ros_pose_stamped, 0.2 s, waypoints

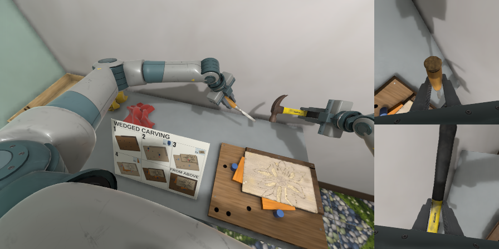R 740 -265 243, 66 35 -66, -67 -13 -73, 27. L 687 47 225, 39 -39 -83, 83 -24 50, 26. Base. Camera 125 29 766, 54 24 -81, 41 -91 0
right_pose: {position: {x: 0.7399, y: -0.2651, z: 0.2430}, orientation: {x: -0.730, y: 0.546, z: -0.177, w: 0.370}}
right_gripper: {position: 0.0269}
left_pose: {position: {x: 0.6870, y: 0.0467, z: 0.2248}, orientation: {x: 0.786, y: 0.547, z: 0.049, w: 0.284}}
left_gripper: {position: 0.0263}
base: {forward: 0.0000, left: 0.0000, turn_left: 0.000}

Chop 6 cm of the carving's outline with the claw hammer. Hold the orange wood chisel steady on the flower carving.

right_pose: {position: {x: 0.7427, y: -0.2366, z: 0.2040}, orientation: {x: -0.731, y: 0.556, z: -0.164, w: 0.359}}
right_gripper: {position: 0.0000}
left_pose: {position: {x: 0.7043, y: 0.0982, z: 0.1918}, orientation: {x: 0.719, y: 0.635, z: -0.017, w: 0.280}}
left_gripper: {position: 0.0000}
base: {forward: -0.0001, left: 0.0001, turn_left: 0.001}
